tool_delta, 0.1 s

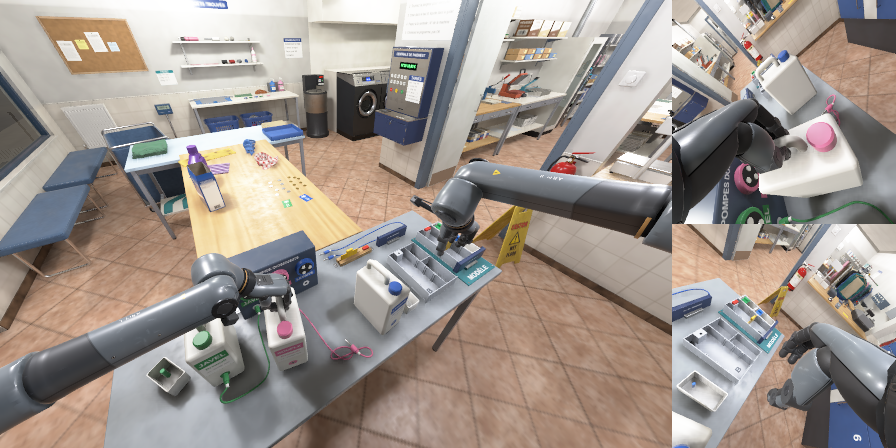R 317 448 448, 1 100 -1, 81 0 59, 52, tips 16 12 123, 27 81 124, 6 81 124, -13 40 67. L -153 567 326, 0 100 -1, -86 0 -52, 0, tips 14 -41 121, 24 -54 124, 6 -52 123, -14 -42 57. Base. Camera 1687, 0 64 77, 100 0 0

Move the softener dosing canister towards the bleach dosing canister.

R496499499500500500500t501500500i500500500m500500500r500500499 L502499497500499500500t510460474i498525487m500517489r500500500 B500500500
